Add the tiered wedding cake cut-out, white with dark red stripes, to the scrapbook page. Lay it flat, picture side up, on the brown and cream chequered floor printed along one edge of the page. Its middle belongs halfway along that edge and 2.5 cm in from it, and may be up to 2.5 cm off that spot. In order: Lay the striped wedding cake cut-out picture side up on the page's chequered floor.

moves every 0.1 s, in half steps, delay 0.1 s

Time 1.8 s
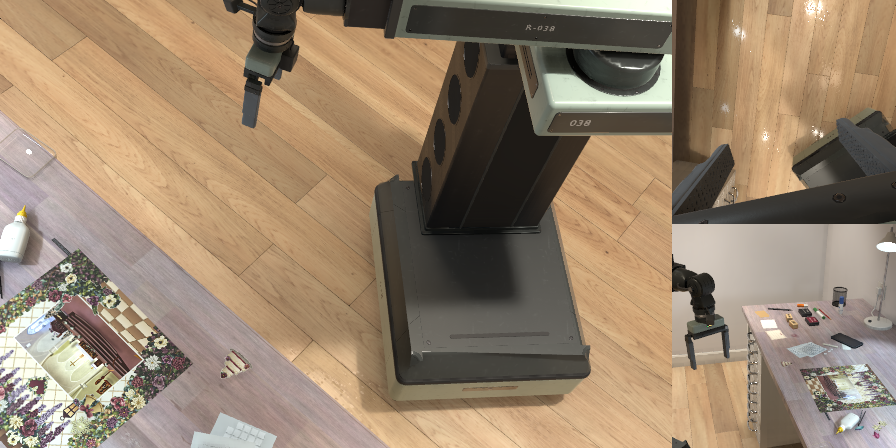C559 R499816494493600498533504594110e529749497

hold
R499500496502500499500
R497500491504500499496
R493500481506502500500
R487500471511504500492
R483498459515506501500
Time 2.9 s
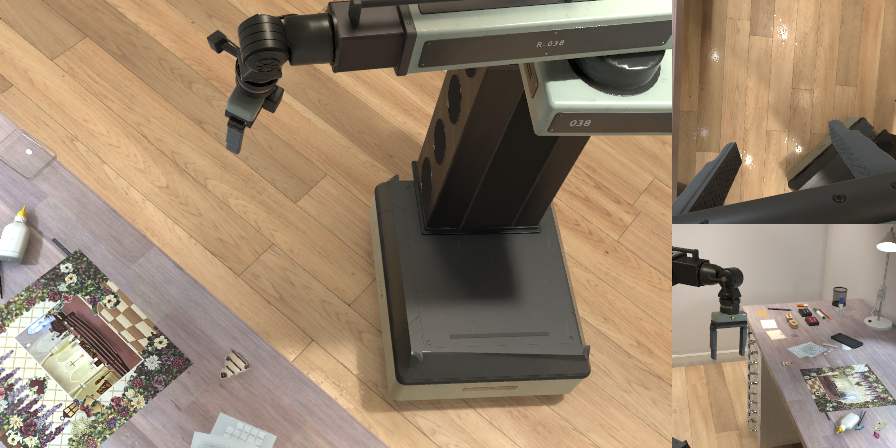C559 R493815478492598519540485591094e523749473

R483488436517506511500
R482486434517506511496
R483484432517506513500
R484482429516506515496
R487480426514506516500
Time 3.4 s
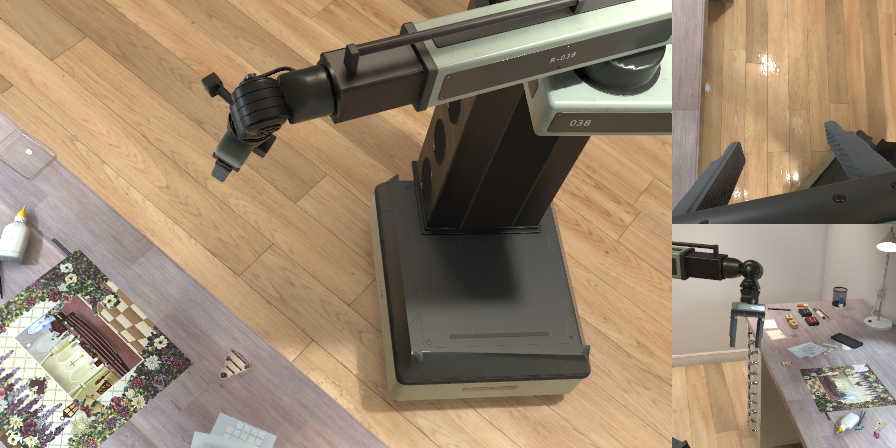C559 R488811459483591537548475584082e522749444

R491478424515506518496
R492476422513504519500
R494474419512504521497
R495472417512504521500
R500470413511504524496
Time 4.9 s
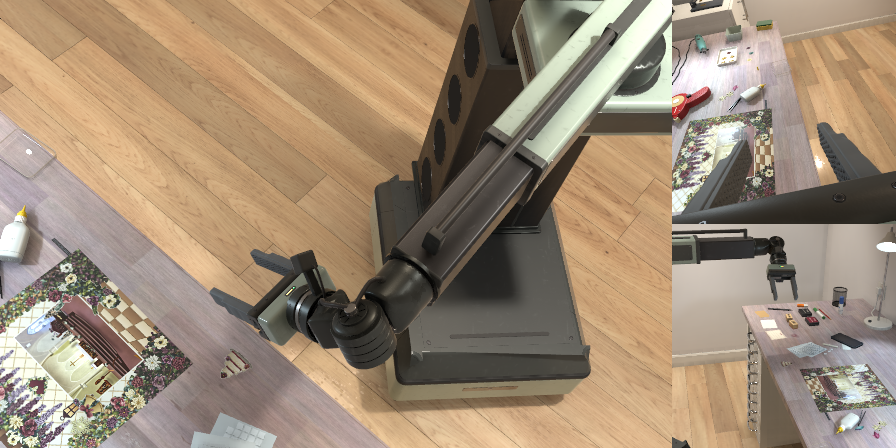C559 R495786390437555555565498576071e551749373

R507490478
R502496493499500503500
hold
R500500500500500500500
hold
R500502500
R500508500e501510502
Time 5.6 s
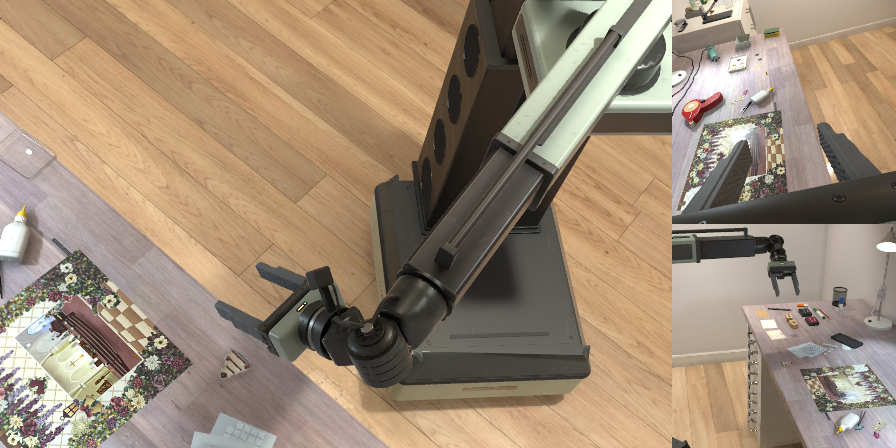C559 R496785387436553555565500576071e553749371

R500518500e500520500
R500528500e500530500
R500536500e501536502
R500546500e499542503
R500554500e497546503
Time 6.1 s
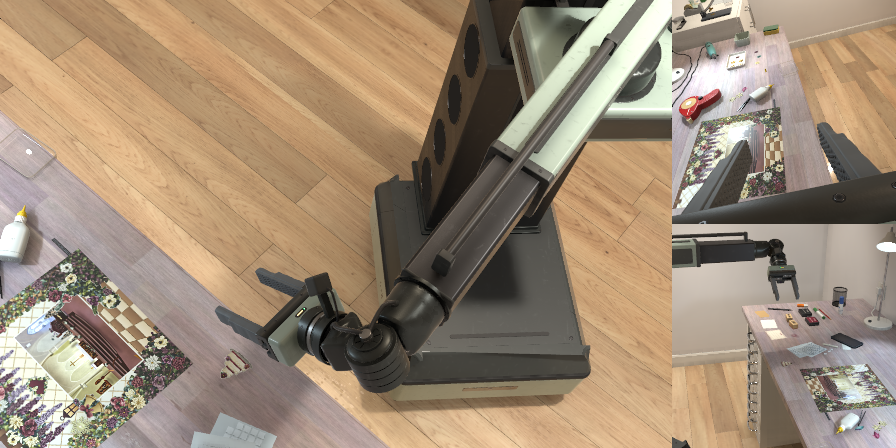C559 R496792387436553555565500576071e553757371

R500556500e497546503
R500554500e499544503
R500552500e499546503
R500552500e499546503
R500550500e499544503
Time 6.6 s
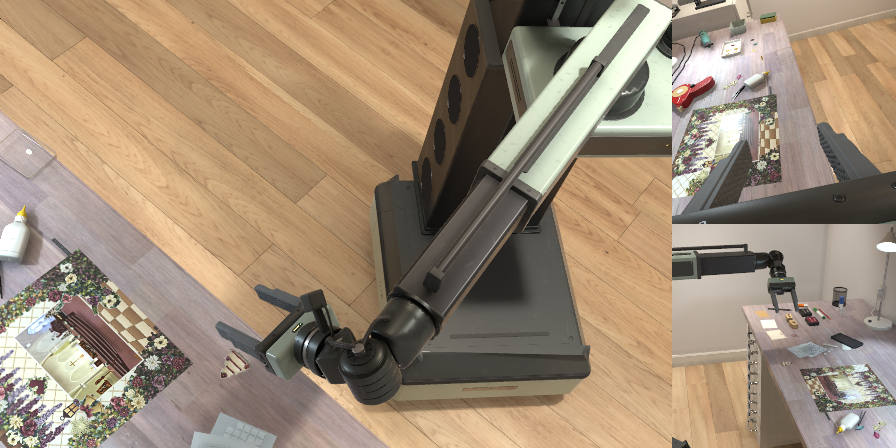C559 R496805387436555554565500576071e553770371

R500550500e499546503
R500550500e499544503
R500550500e499546503
R500550500e501546502
R500550500e501546502
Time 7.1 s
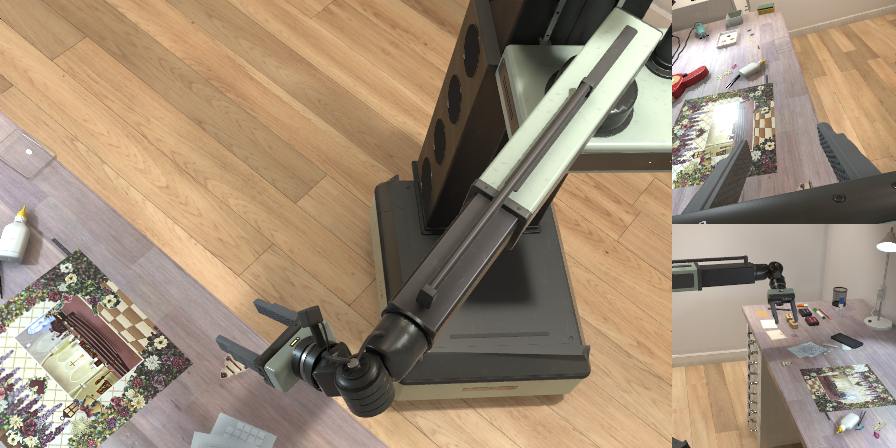C559 R496817387436555554565500576071e553780371

R500550500e501546502
R500550500e501546502
R500552500e499544503
R500550500e501546502
R500552500e501546502
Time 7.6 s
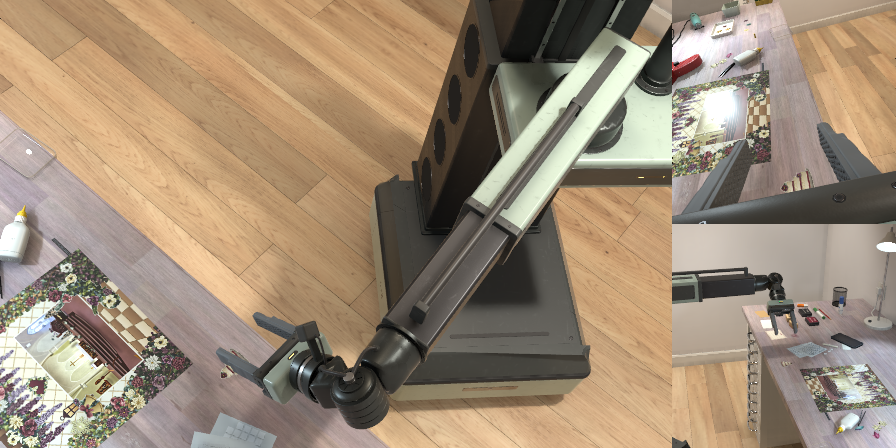C559 R496830387436555554565500576071e552795371

R500550500e501544502
R500552500e499546503
R500550500e501544502
R500550500e501544502
R500548500e501546502
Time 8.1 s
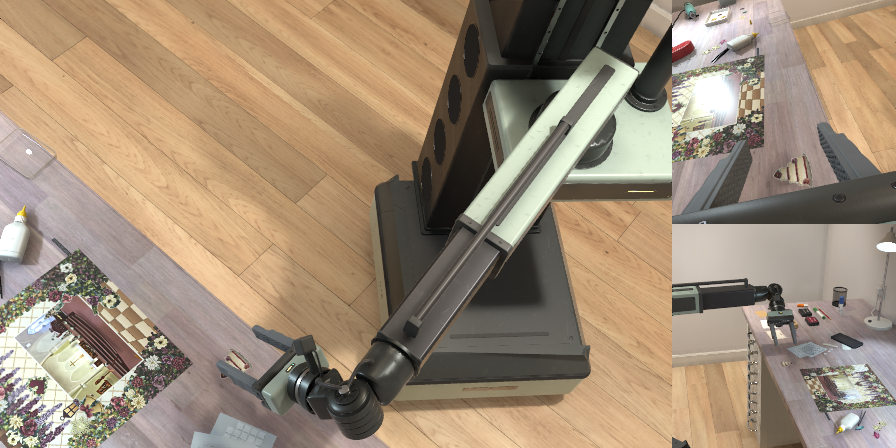C559 R496843387436555554565500576071e552807371

R500544500e502546499
R500536500e504542499
R500526500e502530499
R500514500e503516501
hold
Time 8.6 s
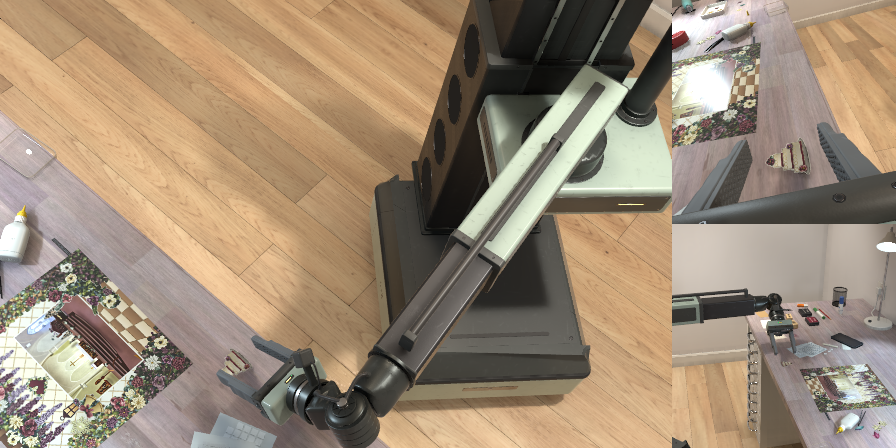C559 R496852387436553555565500576071e553817371

hold
R491508505497500497491
R485520510493500492500
R481530511490502489500
R484534508488502485500
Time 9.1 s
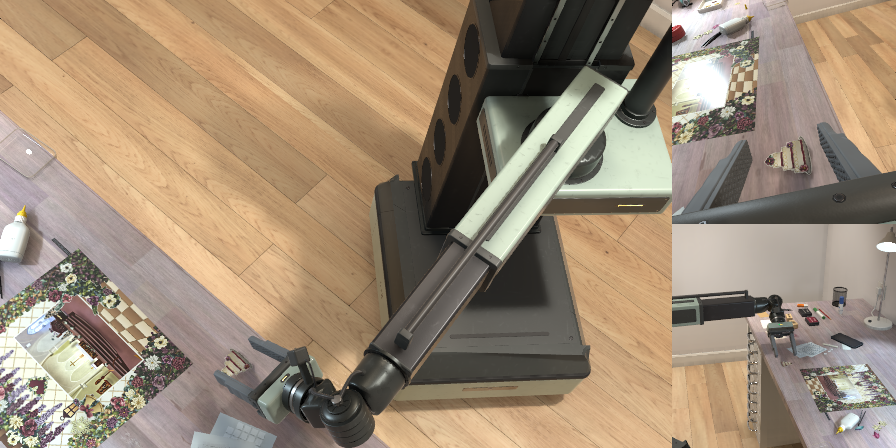C559 R494854388437556554565500576071e550817372

R489530504489500487500
R495522504493500492500
R501516502493500494500
R500512500495500493500
R500506500
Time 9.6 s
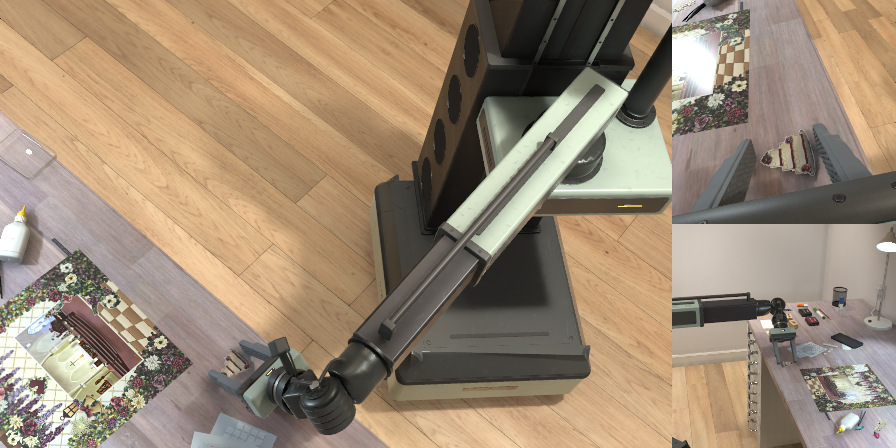C559 R491861389443566549565500576062e544817376

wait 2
R499502498500500500494
R499500498
hold
R499500498500500500500
hold
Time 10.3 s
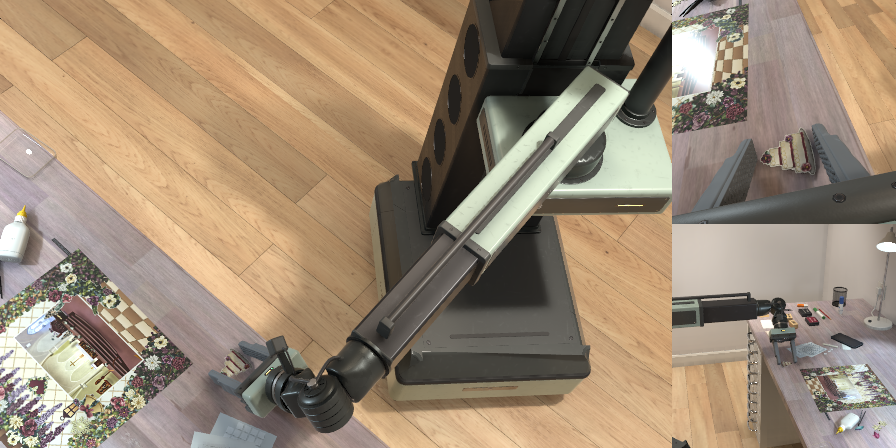C559 R491861389444567549565500576056e544817376

hold
hold
hold
R500500500500500500497
hold
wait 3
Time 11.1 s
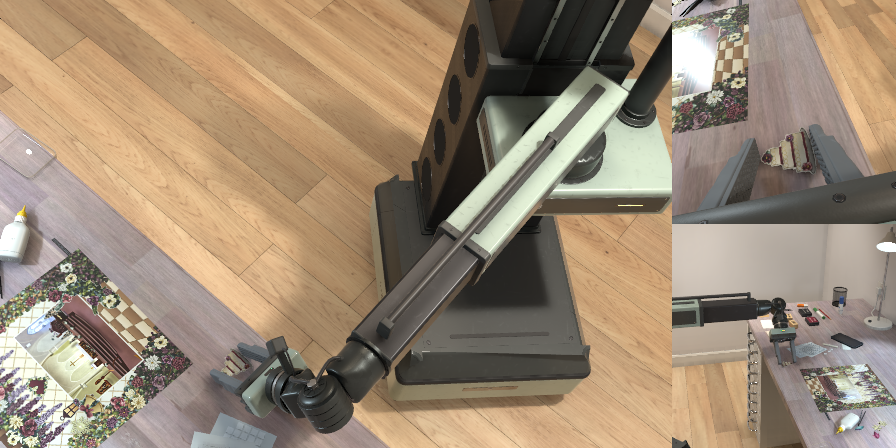C559 R491861389444567549565500576054e544817376

hold
R500494500503500503500
R500486500505500507500
hold
hold
hold
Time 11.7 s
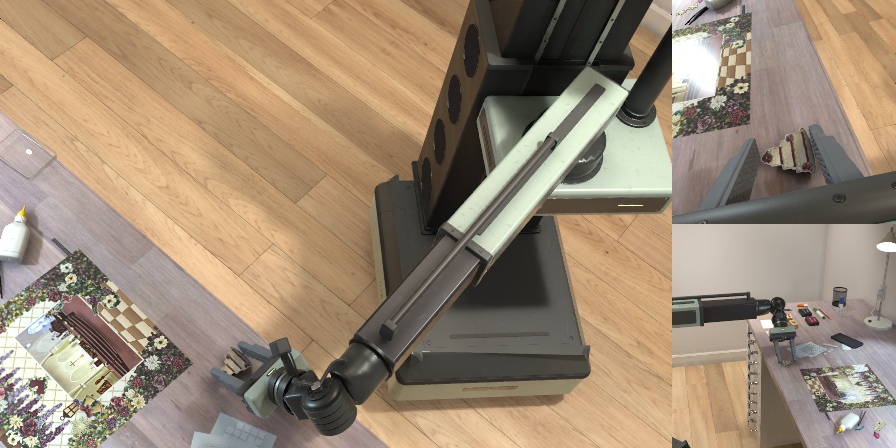C559 R491860389442564550565500576054e545817375

R491496503503500501500
R478494510503500503500
R453490522504500505500
R430488535505502507500
R411488541504502505500
R405490544503500503500
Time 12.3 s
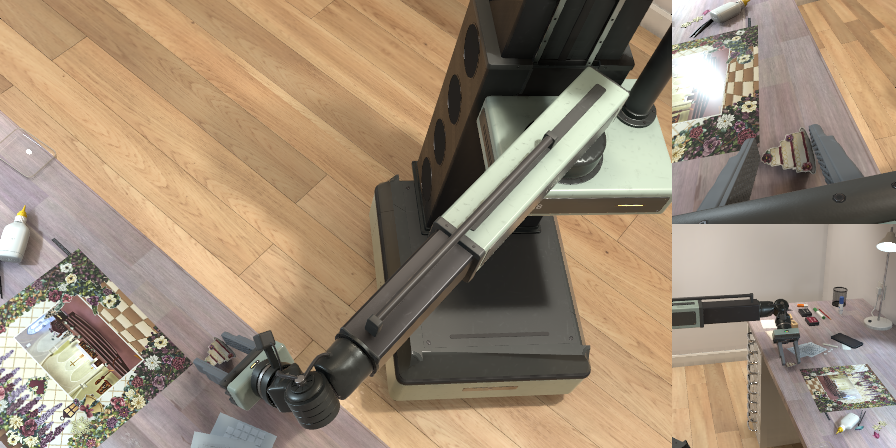C559 R480858395440561553566500575054e534817379

R402494547
R402498547501502502500
R408502545498502501500
R413506541497500499500
R426510536497500497500
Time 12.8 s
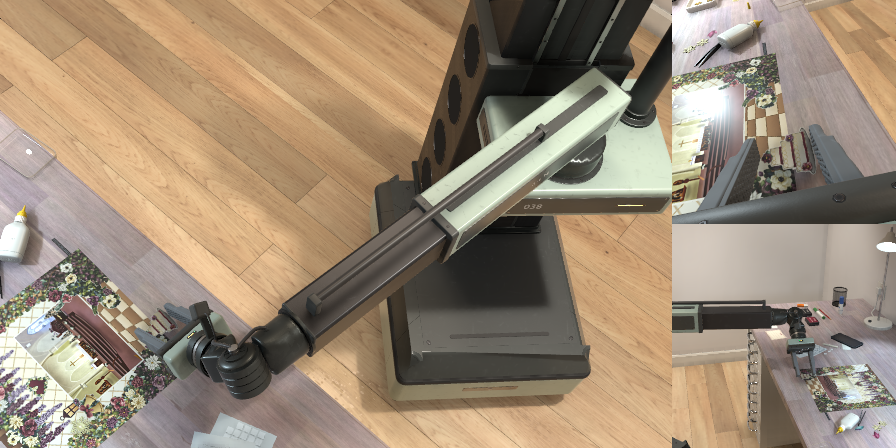C559 R454857406441561553567500574054e510817388

R440514529496500495500
R460512519494500496500
R480510510
R494508502497500497500
R498508501
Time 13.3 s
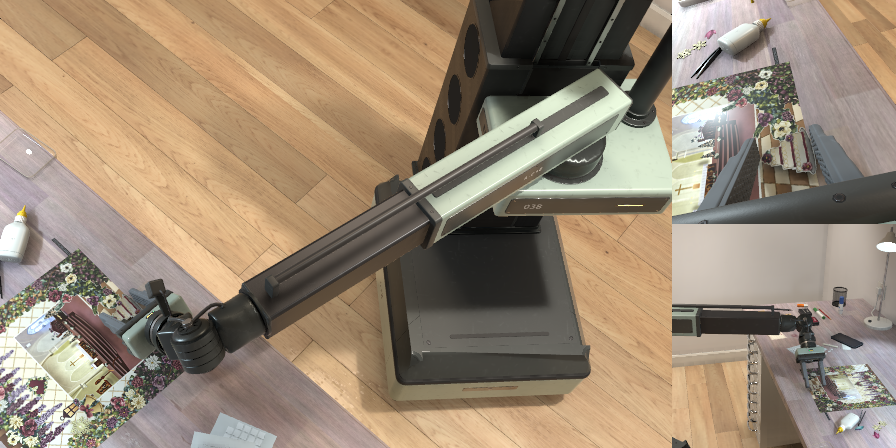C559 R443860412444564552568500574054e500817392

hold
hold
hold
R500500500500500500514
hold
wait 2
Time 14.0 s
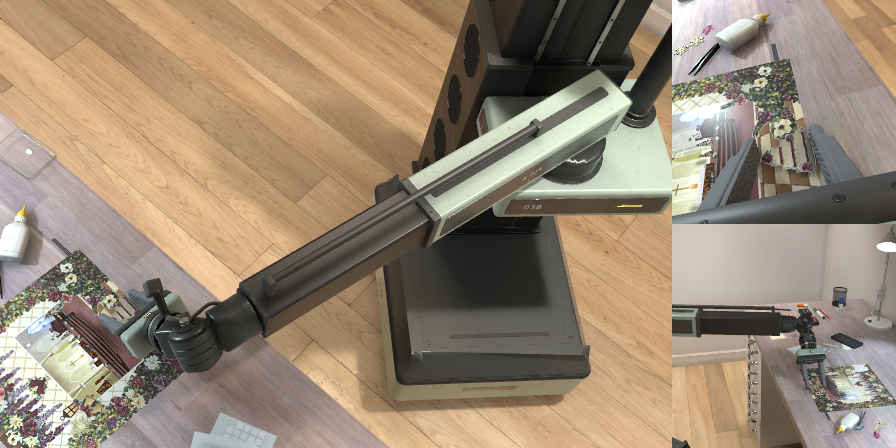C559 R443861412445566551568500574059e500817393

hold
hold
R502498499
R502490499503500503500
R503478497507500508500
R512458487514500516500
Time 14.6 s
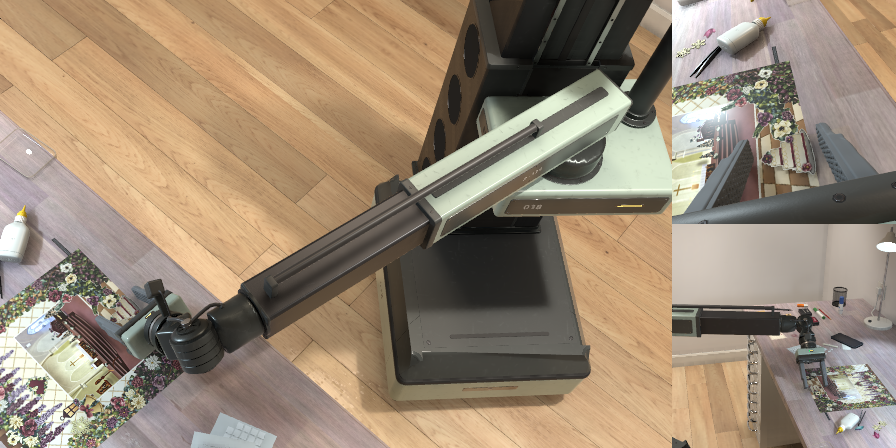C559 R443860412443564552568500574068e500817392

R525442476520500520500
R540438464521500522500
R550442456518500521500
R549452454514500516500
R541466461510500511500
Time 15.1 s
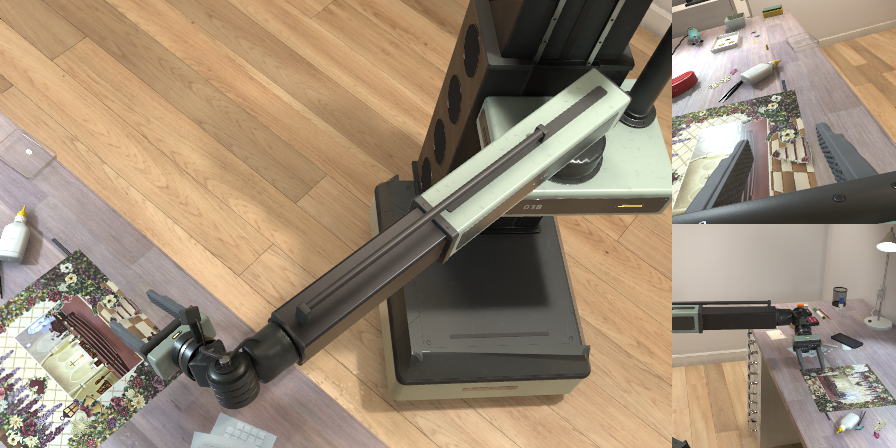C559 R452846403433544560567500574068e513817381

R524480478
R508492493503500501500
R500498500
hold
hold
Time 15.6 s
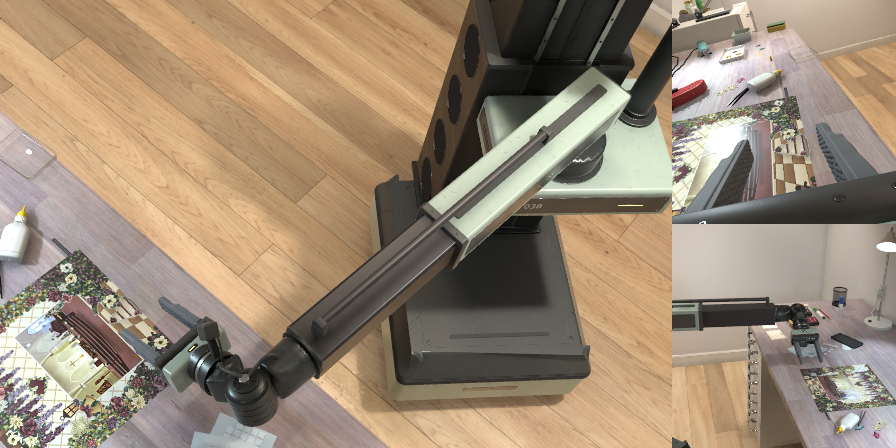C559 R456843399432540562567500574068e519816376

hold
hold
hold
hold
hold
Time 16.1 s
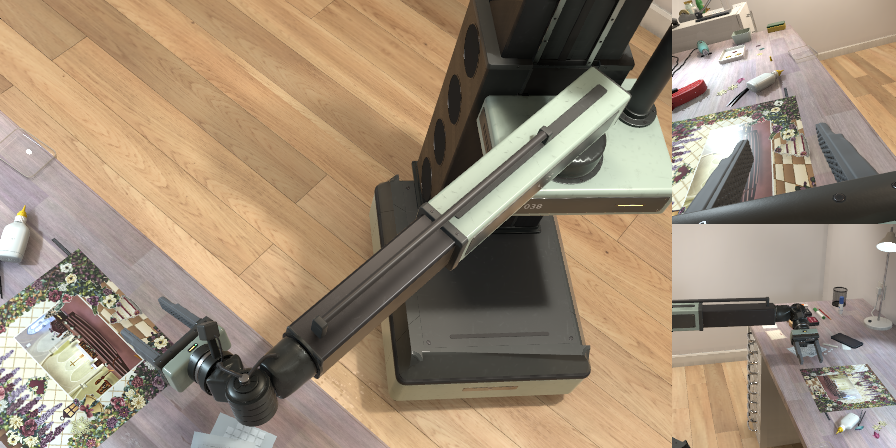C559 R456843399432540562567500574068e519816376

hold
hold
hold
hold
hold
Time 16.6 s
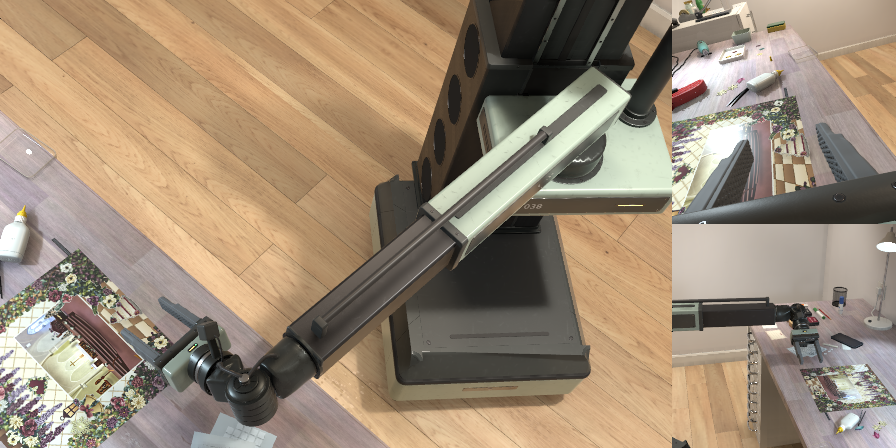C559 R456843399432540562567500574068e519816376

done
